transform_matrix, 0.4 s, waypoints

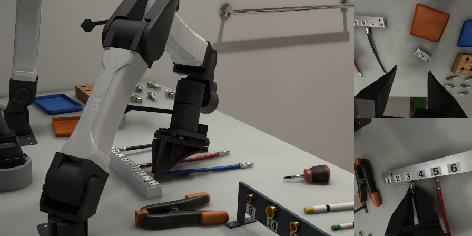R 281 -95 821, -28 -30 -91, -9 95 -28, 10. L 311 242 955, 0 2 -100, 4 100 2, 75. Camera -97 -1124 1278, 36 88 -30, 93 -37 2
right matrix: -0.955 -0.089 -0.282 0.281 -0.002 0.955 -0.298 -0.095 0.296 -0.284 -0.912 0.821; gripper: 0.010
left matrix: -0.999 0.037 -0.002 0.311 0.037 0.999 0.016 0.242 0.002 0.015 -1.000 0.955; gripper: 0.075

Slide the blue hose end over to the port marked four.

right matrix: -0.926 -0.094 -0.366 0.283 -0.136 0.987 0.090 -0.097 0.353 0.133 -0.926 0.821; gripper: 0.001
left matrix: -0.999 0.036 -0.002 0.312 0.036 0.999 0.015 0.242 0.002 0.015 -1.000 0.955
